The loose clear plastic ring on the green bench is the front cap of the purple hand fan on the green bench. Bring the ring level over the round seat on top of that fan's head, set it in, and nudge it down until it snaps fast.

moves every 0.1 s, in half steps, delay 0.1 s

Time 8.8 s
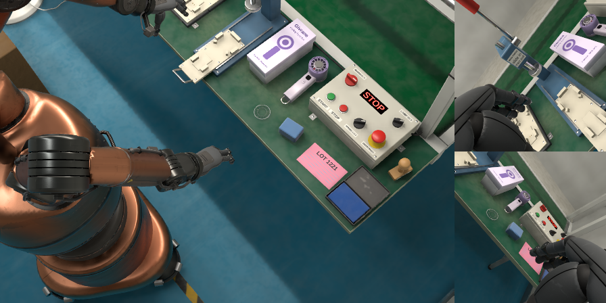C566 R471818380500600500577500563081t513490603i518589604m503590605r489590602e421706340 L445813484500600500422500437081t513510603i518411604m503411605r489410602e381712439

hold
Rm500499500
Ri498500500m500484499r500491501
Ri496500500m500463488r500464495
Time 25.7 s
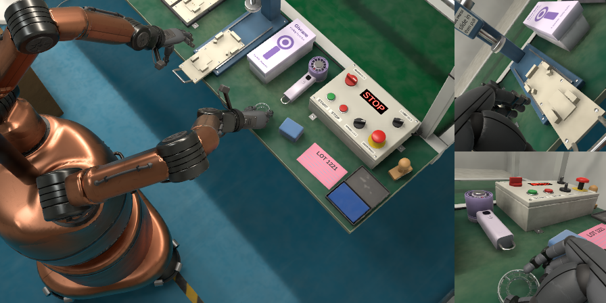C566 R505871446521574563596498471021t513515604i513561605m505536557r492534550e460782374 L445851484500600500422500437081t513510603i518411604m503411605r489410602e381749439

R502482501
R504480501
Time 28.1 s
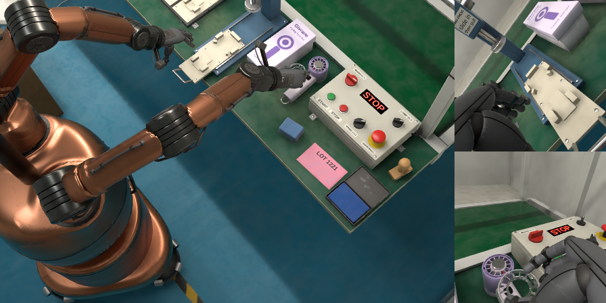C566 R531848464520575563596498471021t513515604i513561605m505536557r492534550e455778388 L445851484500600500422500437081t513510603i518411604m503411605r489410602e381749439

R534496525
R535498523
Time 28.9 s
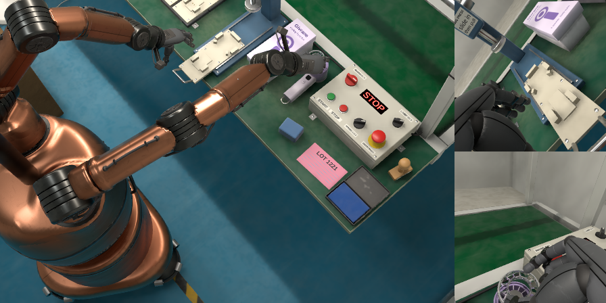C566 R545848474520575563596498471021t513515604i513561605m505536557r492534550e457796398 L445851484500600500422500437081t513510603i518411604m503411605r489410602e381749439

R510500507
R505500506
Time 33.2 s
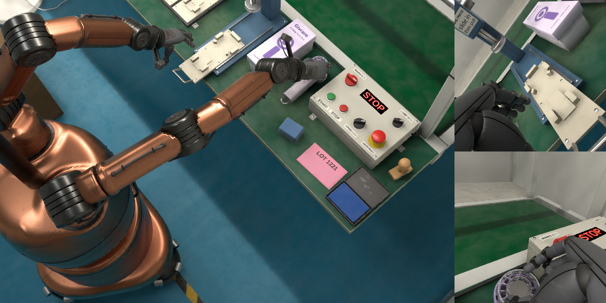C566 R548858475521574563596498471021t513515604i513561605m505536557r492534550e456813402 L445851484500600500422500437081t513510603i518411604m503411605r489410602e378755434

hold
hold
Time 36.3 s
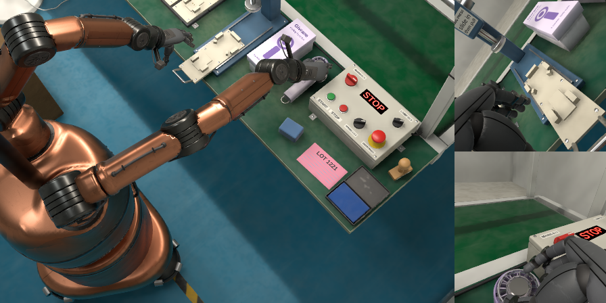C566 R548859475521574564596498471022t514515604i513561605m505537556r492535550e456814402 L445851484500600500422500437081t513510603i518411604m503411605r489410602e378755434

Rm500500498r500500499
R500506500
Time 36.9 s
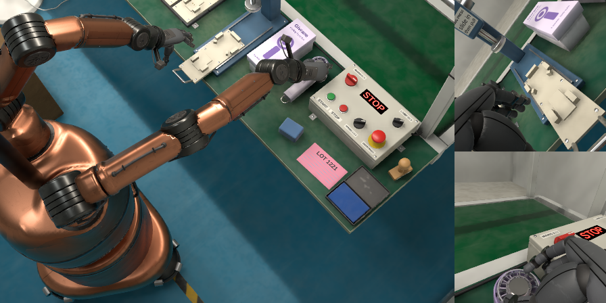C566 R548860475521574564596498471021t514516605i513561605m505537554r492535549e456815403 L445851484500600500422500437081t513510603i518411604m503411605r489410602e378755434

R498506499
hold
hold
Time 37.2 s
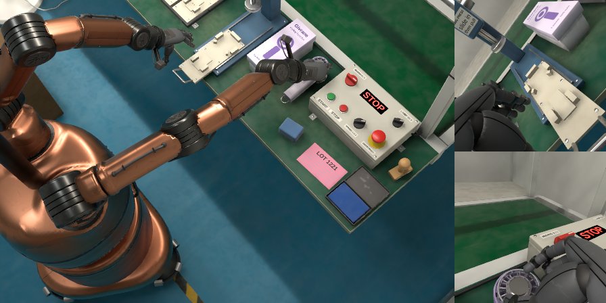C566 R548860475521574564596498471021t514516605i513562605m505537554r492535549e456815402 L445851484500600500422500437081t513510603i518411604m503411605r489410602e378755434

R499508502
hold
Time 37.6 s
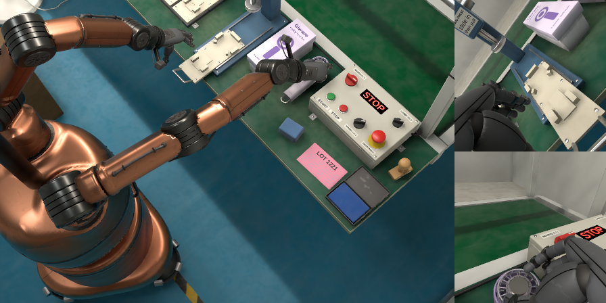C566 R548860476521574564596498471021t515516605i513562605m505537554r492535549e456815403 L445851484500600500422500437081t513510603i518411604m503411605r489410602e378755434

R500508500
R500510500
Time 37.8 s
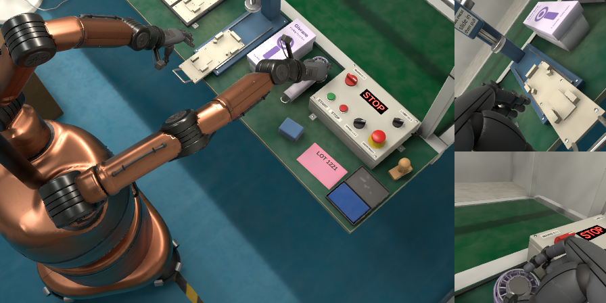C566 R548860476521574564596498471021t515516605i513562605m505537554r492535549e456815403 L445851484500600500422500437081t513510603i518411604m503411605r489410602e378755434

hold
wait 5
R498508499
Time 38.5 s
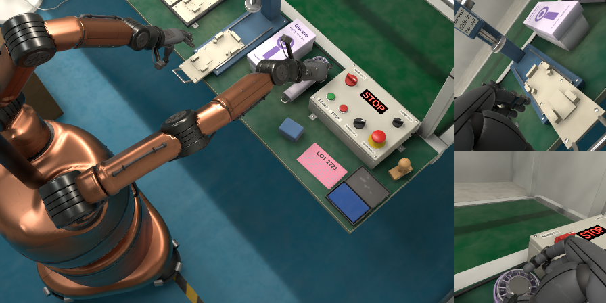C566 R548860476521574564596498471021t515516605i513562605m505537554r492535549e456815403 L445851484500600500422500437081t513510603i518411604m503411605r489410602e378755434

hold
R498506499
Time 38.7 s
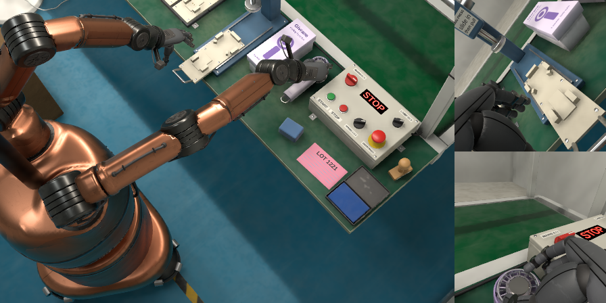C566 R548860475521574564596498471021t515516605i513562605m505537554r492535549e456815403 L445851484500600500422500437081t513510603i518411604m503411605r489410602e378755434

R498504499
R498502499
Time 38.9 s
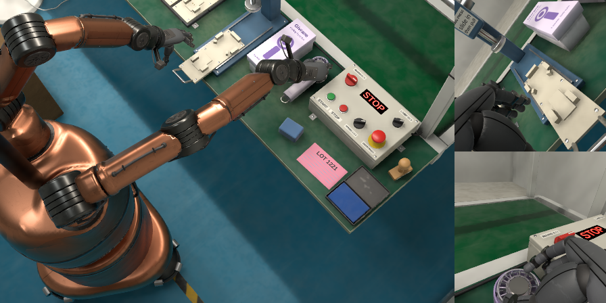C566 R548860475521574564596498471021t515516605i513562605m505537554r492535549e456815403 L445851484500600500422500437081t513510603i518411604m503411605r489410602e378755434

hold
R500500500
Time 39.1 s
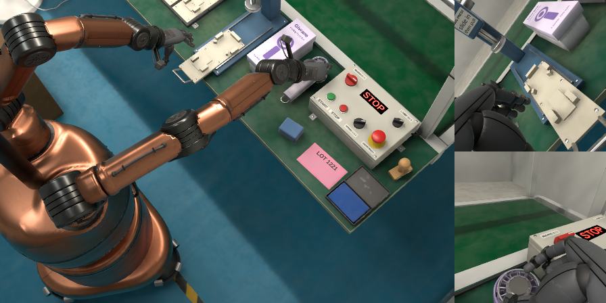C566 R548860475521574564596498471021t514516605i513562605m505537554r492535549e456815402 L445851484500600500422500437081t513510603i518411604m503411605r489410602e378755434

hold
R498498499
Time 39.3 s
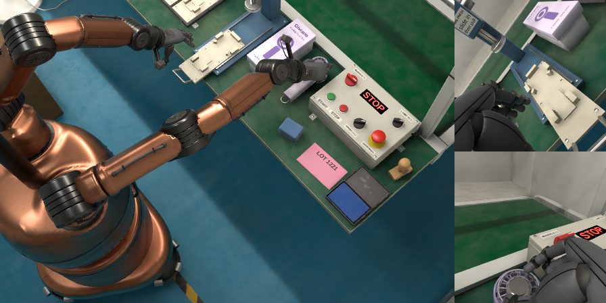C566 R548859475521574564596498471021t514516605i513561605m505537554r492535549e456815403 L445851484500600500422500437081t513510603i518411604m503411605r489410602e378755434

R498496499
Rt499503499i500496499
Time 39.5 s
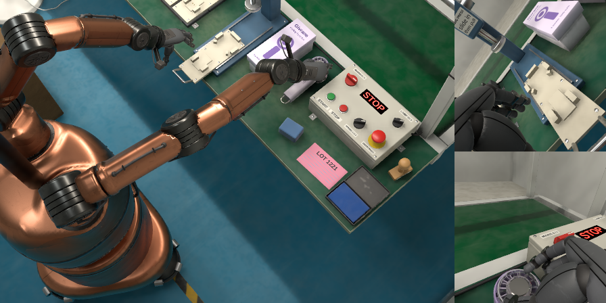C566 R548859475521574563596498471021t514516605i513561605m505537554r492535549e456814402 L445851484500600500422500437081t513510603i518411604m503411605r489410602e378755434

R500496500t499501500i500498500m500500501
Rm500500502r500500501
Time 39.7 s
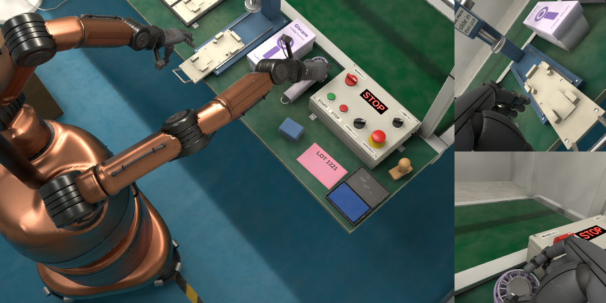C566 R548859475521575563596498471022t513515604i513561605m505537554r492535549e456814402 L445851484500600500422500437081t513510603i518411604m503411605r489410602e378755434

R498496499
R498496499r500500502
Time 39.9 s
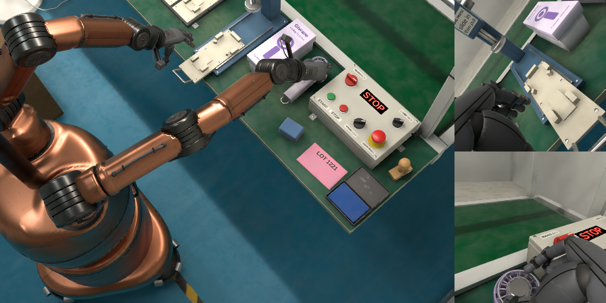C566 R548859475521574563596498471022t513515605i513561605m505537556r492535549e456814402 L445851484500600500422500437081t513510603i518411604m503411605r489410602e378755434

R500496500
R500496500m500499501
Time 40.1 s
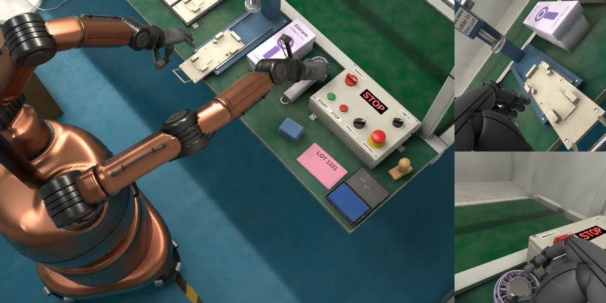C566 R548859475521574563596498471022t513515605i513561605m505537556r492535550e456813402 L445851484500600500422500437081t513510603i518411604m503411605r489410602e378755434

R500496500
R500496500t500505499i500496499
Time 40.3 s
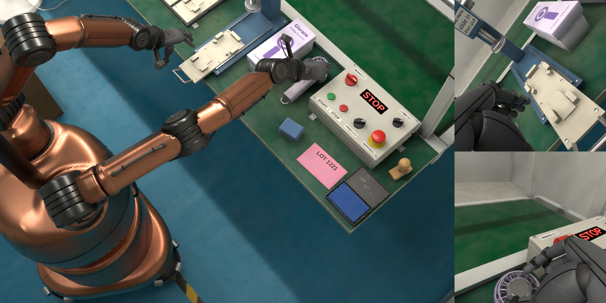C566 R548858475521574563596498471020t513516605i513560605m505537557r492535551e456813402 L445851484500600500422500437081t513510603i518411604m503411605r489410602e378755434

Rt500506499i500495499
Rt500501500i500500501m500500502r500499502
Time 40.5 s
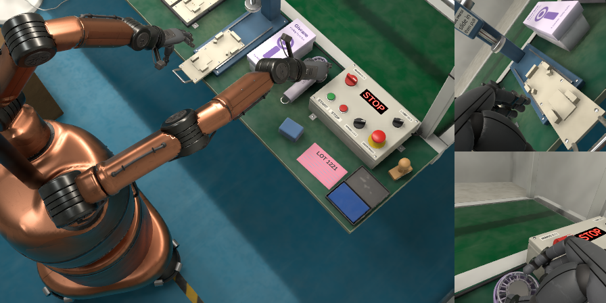C566 R548858475521574563596498471015t513519604i513557604m505536557r492535551e456814402 L445851484500600500422500437081t513510603i518411604m503411605r489410602e378755434

Rt500503501i500498501m500500505r500499505
Rt500503501i500498501
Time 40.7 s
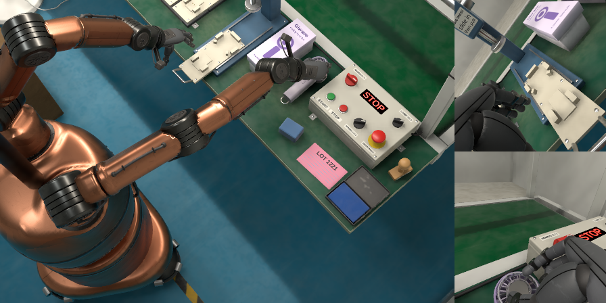C566 R548858475521574563596498471015t512519604i513558606m505536559r492534553e456814402 L445851484500600500422500437081t513510603i518411604m503411605r489410602e378755434

Rt500505500i500494500
Rt500506500i500494500
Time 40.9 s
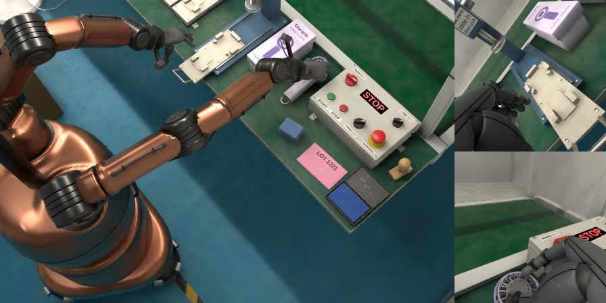C566 R548858475521574563596498471012t513522605i513556606m505536561r492534555e456814402 L445851484500600500422500437081t513510603i518411604m503411605r489410602e378755434

Rt500506500i500494500
Rt500505500i501494500
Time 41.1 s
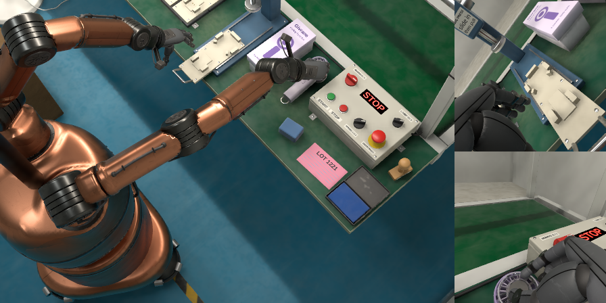C566 R548858475521574563596498471007t513525605i513552606m505536562r492534555e456814402 L445851484500600500422500437081t513510603i518411604m503411605r489410602e378755434

Rt500505500i501494500
Rt500506500i501494500
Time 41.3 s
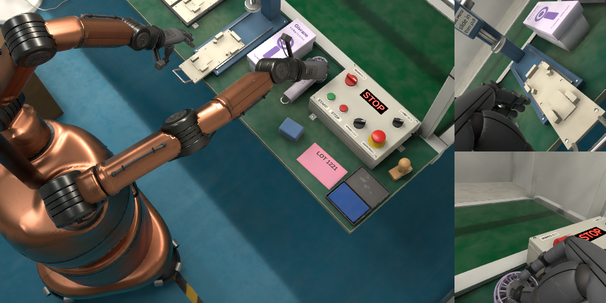C566 R548858475521574563596498471002t513528605i513549606m505536562r492534555e456814402 L445851484500600500422500437081t513510603i518411604m503411605r489410602e378755434

Rt500502500
R500490500t500486499i499514499
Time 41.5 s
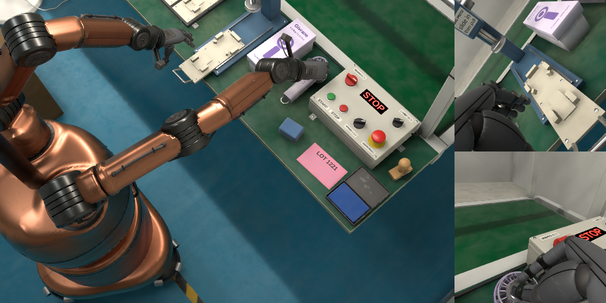C566 R548858475521574563596498471000t513531605i514546606m505536562r492534555e456814402 L445851484500600500422500437081t513510603i518411604m503411605r489410602e378755434

R499478498t500473500i499529500
R497468497t500464499i499537499
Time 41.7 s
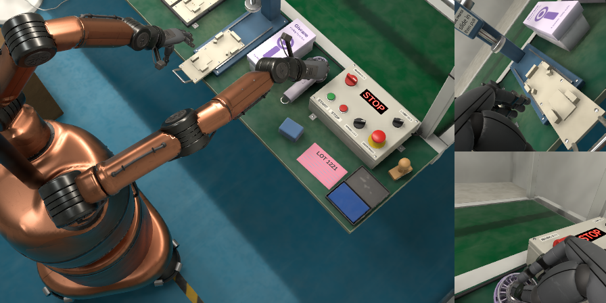C566 R548857475521574563596498471006t513525605i513550606m505536562r492534555e456813402 L445851484500600500422500437081t513510603i518411604m503411605r489410602e378755434

R495466494t500470498i500533497
R494464494t500481498i500519497
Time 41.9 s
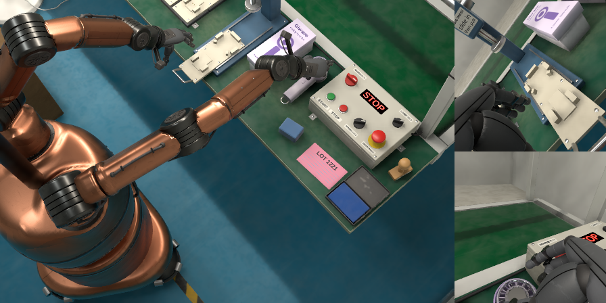C566 R547853475521574564596498471041t513503605i513576606m505536562r492534555e457811401 L445851484500600500422500437081t513510603i518411604m503411605r489410602e378755434

R493462489
R490462486
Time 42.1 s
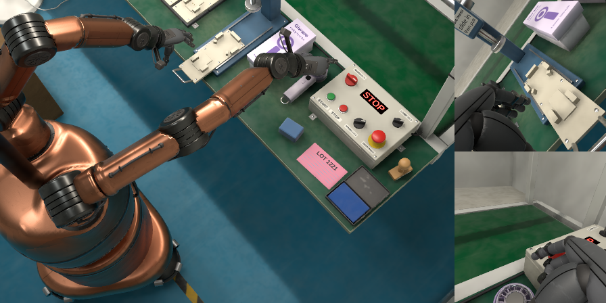C566 R547850474521574564596498471059t513491604i513588604m505536562r492534555e457807400 L445851484500600500422500437081t513510603i518411604m503411605r489410602e378755434

R485462481
R482464478
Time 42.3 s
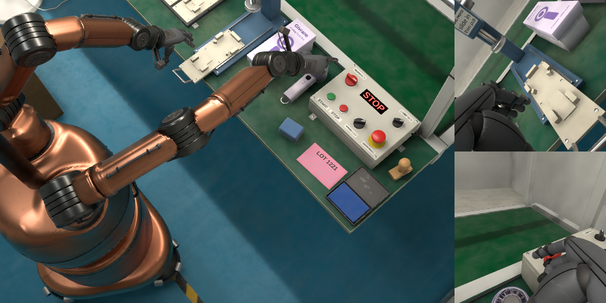C566 R545846473521574563596498471061t513490603i513589604m505536562r492534555e457802397 L445851484500600500422500437081t513510603i518411604m503411605r489410602e378755434

R478466475
R475470472
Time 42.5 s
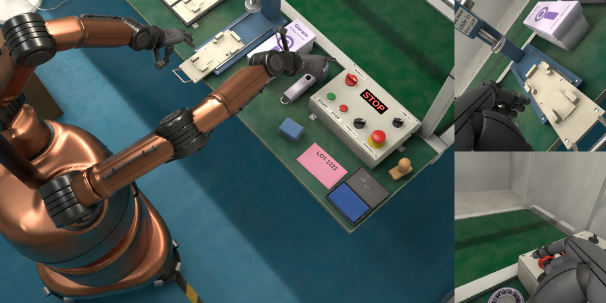C566 R543842470521574564596498471061t513490603i513589604m505536562r492534555e456796394 L445851484500600500422500437081t513510603i518411604m503411605r489410602e378755434

R474472467
R473474465
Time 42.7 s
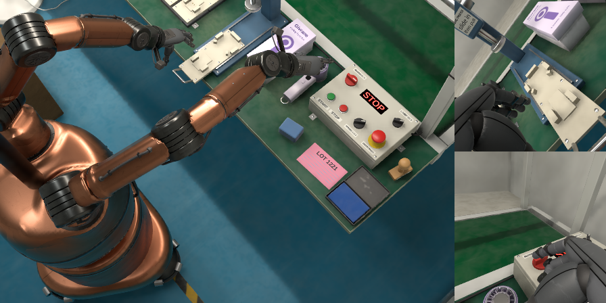C566 R541839467521574564596498471061t513490603i513589604m505536562r492534555e456790390 L445851484500600500422500437081t513510603i518411604m503411605r489410602e378755434

R471478464
R468482461
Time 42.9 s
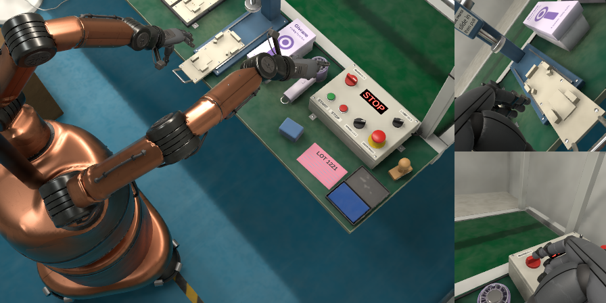C566 R538836463521574564596498471061t513490603i513589604m505536562r492534555e454785386 L445851484500600500422500437081t513510603i518411604m503411605r489410602e378755434

R466484460
R468486461
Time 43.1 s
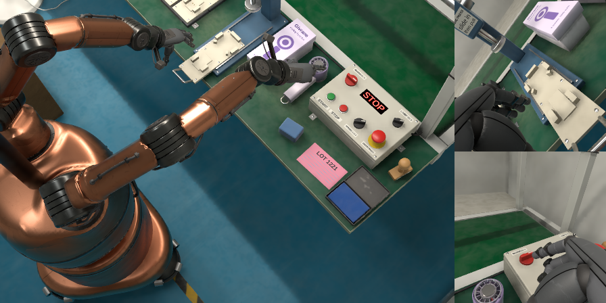C566 R534834459521574564596498471061t513490603i513589604m505536562r492534555e452779382 L445851484500600500422500437081t513510603i518411604m503411605r489410602e378755434

R470488462
R471490464
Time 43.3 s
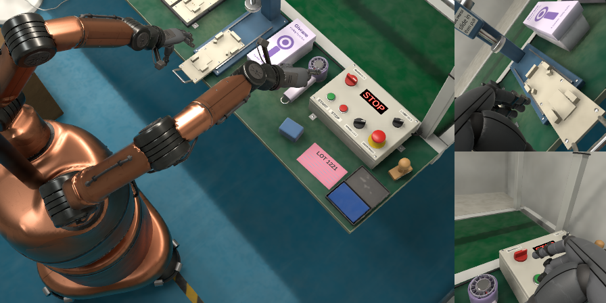C566 R531833455521574564596498471061t513490603i513589604m505536562r492534555e450774378 L445851484500600500422500437081t513510603i518411604m503411605r489410602e378755434

R472492468
R477494474
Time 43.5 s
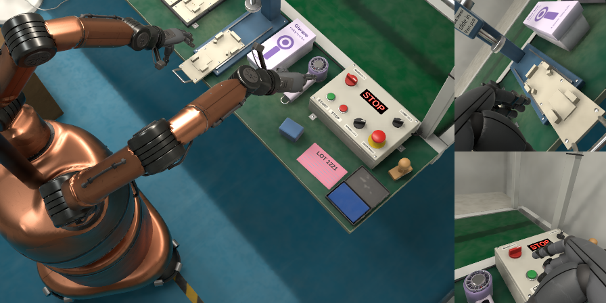C566 R527832450521574564596498471061t513490603i513589604m505536562r492534555e447769373 L445851484500600500422500437081t513510603i518411604m503411605r489410602e378755434

R480496477
R484496483
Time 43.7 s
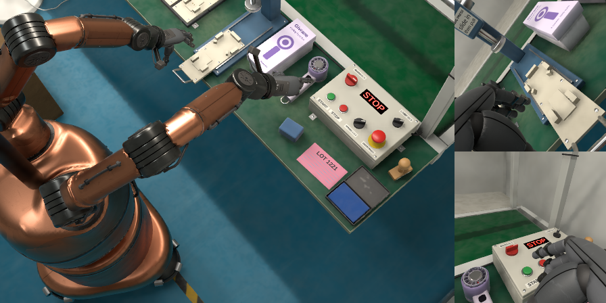C566 R525831448521574564596498471061t513490603i513589604m505536562r492534556e445767371 L445851484500600500422500437081t513510603i518411604m503411605r489410602e378755434

R489496488
R495498494
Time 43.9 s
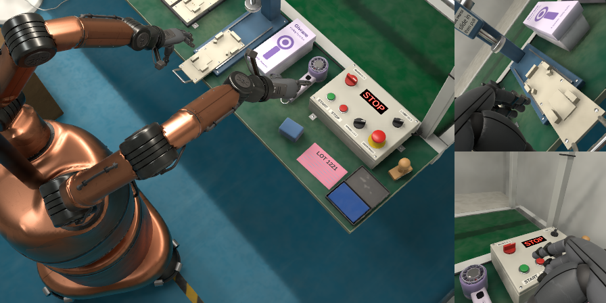C566 R524831446521574564596498471061t513490603i513589604m505536562r492534555e445766371 L445851484500600500422500437081t513510603i518411604m503411605r489410602e378755434

R499500498
hold
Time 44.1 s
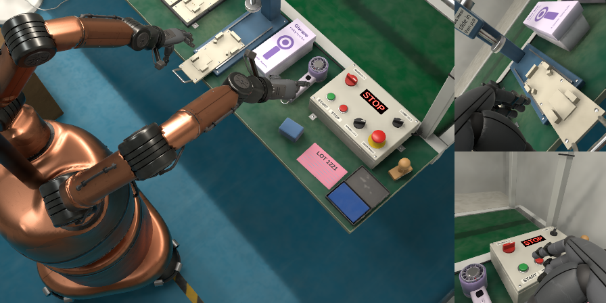C566 R523831446521574564596498471061t513490603i513589604m505536562r492534556e444766370 L445851484500600500422500437081t513510603i518411604m503411605r489410602e378755434

hold
hold
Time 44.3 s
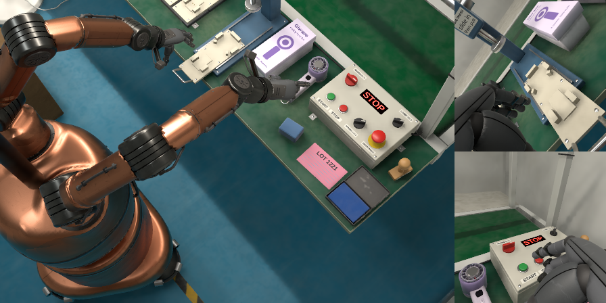C566 R523831446521574564596498471061t513490603i513589604m505536562r492534555e444766370 L445851484500600500422500437081t513510603i518411604m503411605r489410602e378755434

hold
hold
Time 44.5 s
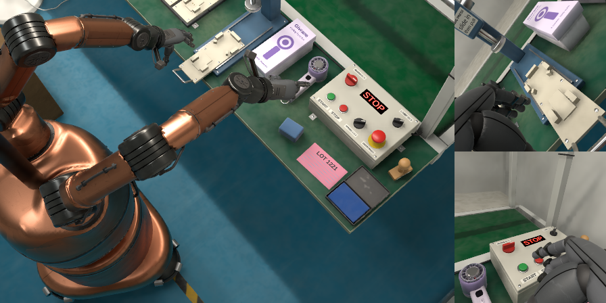C566 R523831446521574563596498471061t513490603i513589604m505536562r492534556e444766370 L445851484500600500422500437081t513510603i518411604m503411605r489410602e378755434

hold
hold
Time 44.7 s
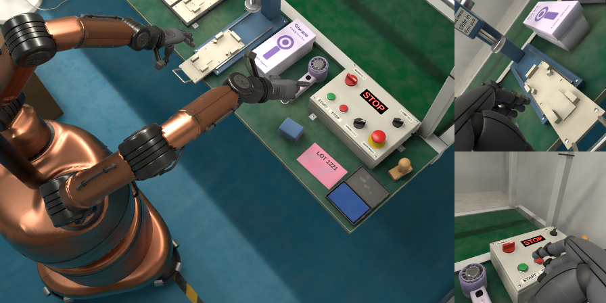C566 R523831446521574563596498471061t513490603i513589604m505536562r492534556e444766370 L445851484500600500422500437081t513510603i518411604m503411605r489410602e378755434

done
